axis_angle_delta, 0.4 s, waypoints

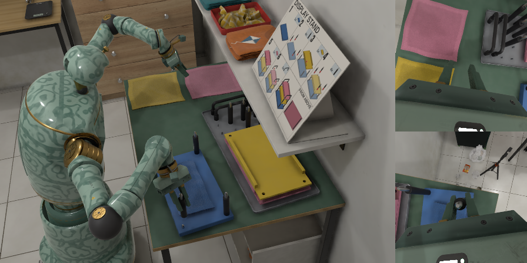R 436 -422 131, 20 -46 -87, -91 -41 0, 21. L 585 268 175, 49 1 -87, 0 -100 -1, 36. Base. Camera 364 -1288 1237, 12 73 -67, 97 -22 -7

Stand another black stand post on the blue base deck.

right position: -1.0 -1.3 -0.4; rotation: -0.09 0.06 -0.99 2.3; gripper: 0.0
left position: 0.0 0.0 0.0
base: 0.0 0.0 0.0
